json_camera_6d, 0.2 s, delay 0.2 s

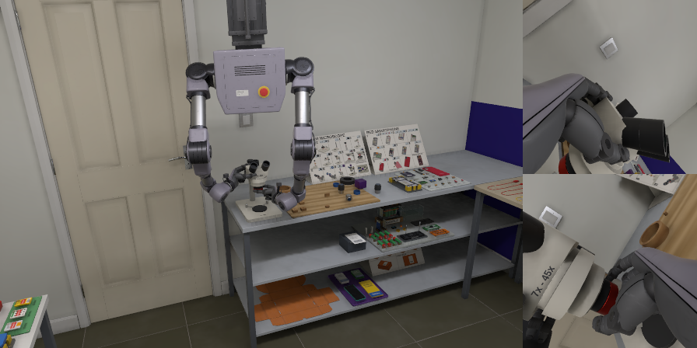R -13 80 1984, -91 -10 40, 41 -19 89, 36, tips 15 11 125, 24 81 126, 5 43 73, -11 40 65, -27 38 58. L -51 -16 1943, 94 -24 23, 32 46 -83, 76, tips 15 -5 125, 25 -100 126, 5 -91 126, -12 -43 56, -28 -40 51. Base. Camera 1639, -5 -94 -33
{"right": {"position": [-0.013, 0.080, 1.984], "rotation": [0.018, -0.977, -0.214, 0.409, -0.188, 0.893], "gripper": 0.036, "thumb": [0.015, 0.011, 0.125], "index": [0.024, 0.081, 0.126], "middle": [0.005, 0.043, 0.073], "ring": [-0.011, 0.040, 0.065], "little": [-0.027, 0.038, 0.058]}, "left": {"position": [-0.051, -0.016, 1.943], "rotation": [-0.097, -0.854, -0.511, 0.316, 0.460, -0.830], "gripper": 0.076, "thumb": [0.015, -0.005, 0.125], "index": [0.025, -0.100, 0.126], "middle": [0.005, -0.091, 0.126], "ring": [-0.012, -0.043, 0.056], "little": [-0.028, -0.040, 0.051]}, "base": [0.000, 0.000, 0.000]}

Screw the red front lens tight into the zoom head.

{"right": {"position": [-0.013, 0.081, 1.984], "rotation": [0.033, -0.976, -0.216, 0.530, -0.166, 0.832], "gripper": 0.036, "thumb": [0.015, 0.012, 0.125], "index": [0.023, 0.082, 0.126], "middle": [0.005, 0.043, 0.074], "ring": [-0.011, 0.040, 0.066], "little": [-0.027, 0.037, 0.059]}, "left": {"position": [-0.051, -0.016, 1.943], "rotation": [-0.093, -0.851, -0.517, 0.316, 0.467, -0.826], "gripper": 0.061, "thumb": [0.019, -0.050, 0.117], "index": [0.027, -0.086, 0.129], "middle": [0.003, -0.067, 0.122], "ring": [-0.012, -0.042, 0.056], "little": [-0.027, -0.039, 0.051]}, "base": [0.000, 0.000, 0.000]}
